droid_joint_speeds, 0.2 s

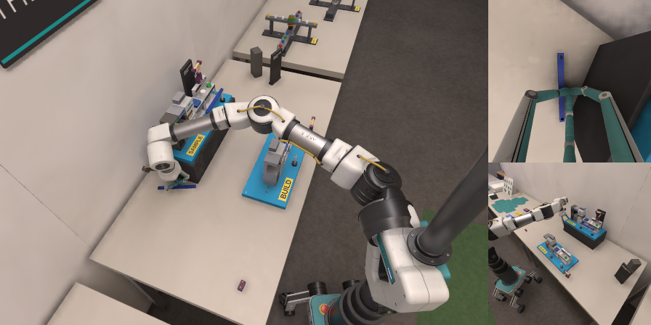R joints 106 46 -117 57 -91 79 -48, 687 -471 19, 4 -29 -96, -51 -83 23, 0, tips 0 -5 200, 4 4 200, -6 3 200. Torso joints 278. Base. Camera 412 250 1084, 0 -60 -80, -100 4 -3

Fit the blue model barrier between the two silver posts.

[0.00, -0.03, 0.00, 0.05, -0.01, 0.01, 0.07, 1.00, 0.000, 0.000, 0.000, 0.000, 0.000, 0.000, 0.000, 0.000, 0.000, 0.000, 0.000, 0.000, 0.00]
